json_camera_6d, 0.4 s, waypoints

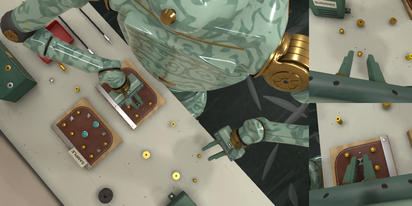R -63 3 1070, 38 49 78, -74 67 -6, 13. L 201 186 1059, -65 47 59, -52 -85 10, 31. Base. Camera 1125, -1 -10 -99
{"right": {"position": [-0.063, 0.003, 1.070], "rotation": [0.553, 0.554, -0.622, -0.740, 0.670, -0.062], "gripper": 0.013}, "left": {"position": [0.201, 0.186, 1.059], "rotation": [-0.548, 0.248, -0.799, -0.522, -0.848, 0.095], "gripper": 0.031}, "base": [0.000, 0.000, 0.000]}

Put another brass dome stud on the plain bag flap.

{"right": {"position": [-0.063, 0.003, 1.070], "rotation": [0.553, 0.554, -0.622, -0.741, 0.669, -0.062], "gripper": 0.000}, "left": {"position": [0.202, 0.188, 1.060], "rotation": [-0.549, 0.249, -0.798, -0.526, -0.845, 0.098], "gripper": 0.031}, "base": [0.000, 0.000, 0.000]}
